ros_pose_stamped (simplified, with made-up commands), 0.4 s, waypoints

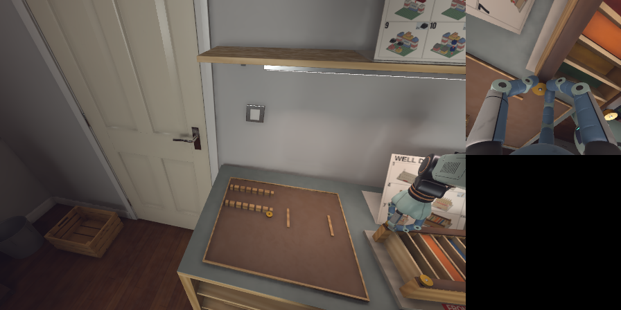R 542 -235 988, -1 0 -100, -100 -6 1, 15, tips 0 -17 145, 7 10 143, -5 16 142. Base. Camera 55 227 1574, 78 18 -60, 22 -98 0
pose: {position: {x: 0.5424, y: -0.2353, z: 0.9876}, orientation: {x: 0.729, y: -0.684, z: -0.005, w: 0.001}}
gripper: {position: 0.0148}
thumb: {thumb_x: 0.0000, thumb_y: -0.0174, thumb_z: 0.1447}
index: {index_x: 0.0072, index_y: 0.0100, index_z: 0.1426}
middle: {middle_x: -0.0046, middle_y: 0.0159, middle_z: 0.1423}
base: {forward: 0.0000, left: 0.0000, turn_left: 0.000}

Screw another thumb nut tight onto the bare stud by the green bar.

pose: {position: {x: 0.5440, y: -0.2287, z: 0.9896}, orientation: {x: 0.680, y: -0.733, z: -0.005, w: 0.001}}
gripper: {position: 0.0006}
thumb: {thumb_x: 0.0010, thumb_y: 0.0056, thumb_z: 0.1307}
index: {index_x: -0.0059, index_y: 0.0044, index_z: 0.1347}
middle: {middle_x: -0.0036, middle_y: -0.0162, middle_z: 0.1317}
